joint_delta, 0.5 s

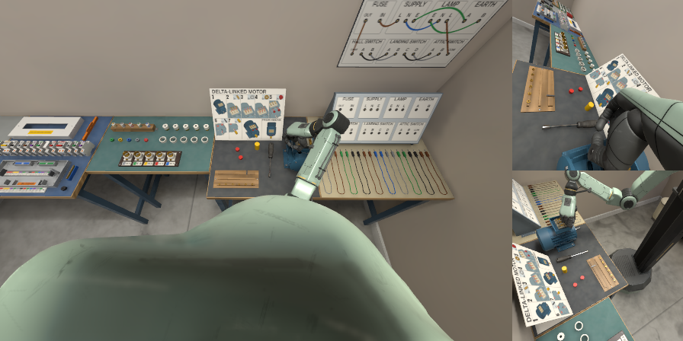R joints 11 27 90 38 -104 -64, 639 18 209, 0 1 -100, 40 92 0, 0, tips 22 43 129, 24 68 131, 8 52 81, -13 50 72. Torso joints 752. Base. Camera 92 20 914, 46 15 -88, 31 -95 0

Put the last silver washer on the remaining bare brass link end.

R551552425449595588500t500503499i500497499m500500501r500500500 B500500500
